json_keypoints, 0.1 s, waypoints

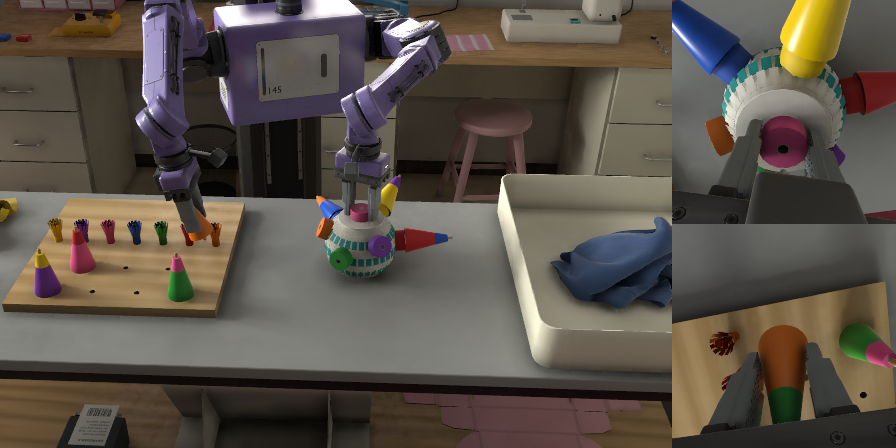R 537 -316 128, 6 18 -98, 94 -34 -1, 39. L 603 -1 132, 1 -1 -100, 68 73 0, 40. Base. Camera 1866 -440 940, -81 25 -53, 29 96 0
{"right": {"points": [529.7, -337.5, 245.5, 508.9, -305.4, 128.0, 564.3, -325.7, 127.5]}, "left": {"points": [601.9, 0.2, 252.3, 623.1, 21.5, 132.2, 582.2, -22.6, 132.3]}, "base": [0.0, 0.0, 0.000]}

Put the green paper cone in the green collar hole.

{"right": {"points": [524.1, -312.8, 246.0, 513.2, -252.4, 139.1, 566.7, -271.0, 138.1]}, "left": {"points": [602.3, 0.0, 248.1, 620.4, 18.8, 128.1, 585.3, -19.9, 128.1]}}
